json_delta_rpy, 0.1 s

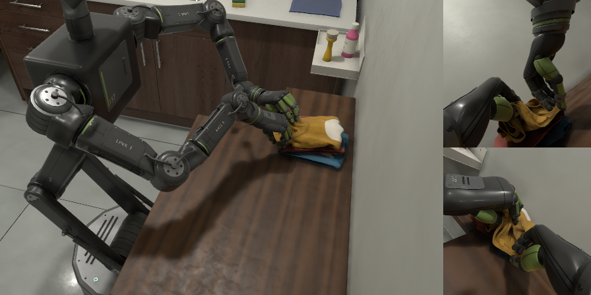R 558 134 57, 21 7 -97, 92 33 22, 10, tips 15 36 125, 21 62 127, 4 59 126, -13 57 122, -28 58 110. L 589 200 91, 78 -41 -47, -42 22 -88, 0, tips 12 -39 125, 20 -51 126, 4 -53 127, -12 -47 122, -28 -49 109. Base. Camera 627 -826 933, -19 69 -70, 96 26 1

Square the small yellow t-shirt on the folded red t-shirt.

{"right": {"position": {"x": -0.9, "y": -0.3, "z": 0.2}, "rotation": {"roll": 0.0, "pitch": -0.3, "yaw": 0.0}, "grip": 0.00, "thumb": {"thumb_x": 0.0, "thumb_y": 1.6, "thumb_z": 0.0}, "index": {"index_x": 0.0, "index_y": -1.8, "index_z": 0.2}, "middle": {"middle_x": 0.0, "middle_y": -1.6, "middle_z": 0.2}, "ring": {"ring_x": 0.0, "ring_y": -1.9, "ring_z": 0.1}, "little": {"little_x": -0.1, "little_y": -1.9, "little_z": -0.5}}, "left": {"position": {"x": -0.8, "y": 0.0, "z": -0.7}}}
